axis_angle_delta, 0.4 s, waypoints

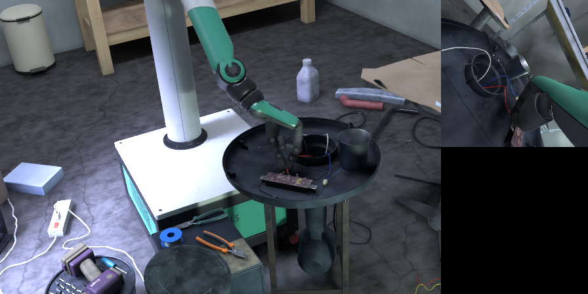R 457 91 486, 37 -19 -91, 60 80 8, 0, tips 21 51 154, 25 68 155, 9 54 86. Camera 1606 -486 1303, -81 29 -51, 39 91 -11

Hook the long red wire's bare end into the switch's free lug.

position: -0.1 0.1 0.4; thumb: 0.0 0.7 -0.2; index: 0.1 -0.7 -0.2; middle: 0.0 0.0 -0.2
